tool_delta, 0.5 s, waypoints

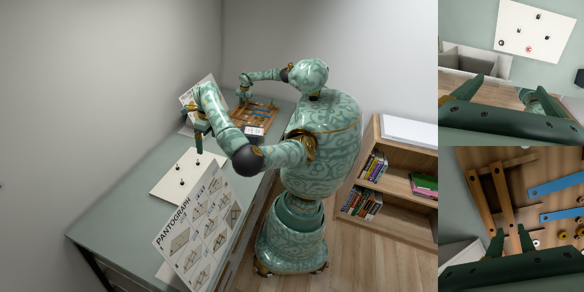R 185 880 1573, 0 100 0, 90 0 -43, 30. L -41 592 757, 0 100 0, 44 0 90, 110. Base. Camera 937, 0 63 78, 100 -1 0

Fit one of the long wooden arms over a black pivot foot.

R500500524500500500500 L501500499500500500500 B500500500
